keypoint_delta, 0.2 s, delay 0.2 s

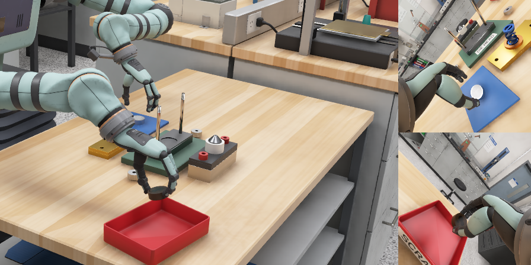R -31 518 1004, 21 97 -10, 87 -24 -44, 30, tips 13 17 105, 18 59 105, 3 59 105. L -110 561 1539, 0 100 0, -89 0 46, 55, tips 13 -6 104, 18 -73 106, 3 -73 106. Base. Camera 619, 3 38 93, 100 -8 0

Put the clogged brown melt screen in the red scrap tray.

R500529496513497493487504506t501513497i499491498m500497499 L500500500504500499496500503t500501500i500499500m500500500 B500500500
